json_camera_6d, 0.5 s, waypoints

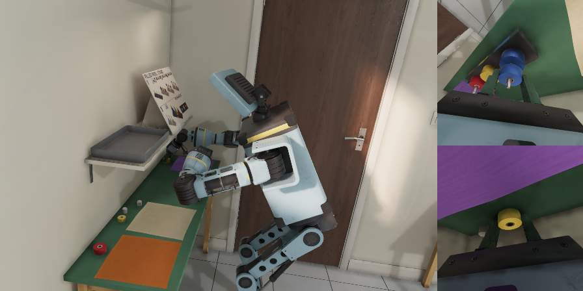R -342 88 2058, -56 73 39, -27 29 -92, 46. L -124 190 1618, -26 72 65, -89 9 -45, 45. Base. Camera 804, 9 -94 -33
{"right": {"position": [-0.342, 0.088, 2.058], "rotation": [0.788, 0.615, -0.031, -0.265, 0.294, -0.918], "gripper": 0.046}, "left": {"position": [-0.124, 0.190, 1.618], "rotation": [0.385, 0.692, -0.611, -0.886, 0.091, -0.455], "gripper": 0.045}, "base": [0.000, 0.000, 0.000]}

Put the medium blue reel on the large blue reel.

{"right": {"position": [-0.342, 0.088, 2.058], "rotation": [0.788, 0.615, -0.032, -0.266, 0.293, -0.918], "gripper": 0.041}, "left": {"position": [-0.125, 0.202, 1.622], "rotation": [0.384, 0.693, -0.610, -0.886, 0.091, -0.454], "gripper": 0.040}, "base": [0.000, 0.000, 0.000]}
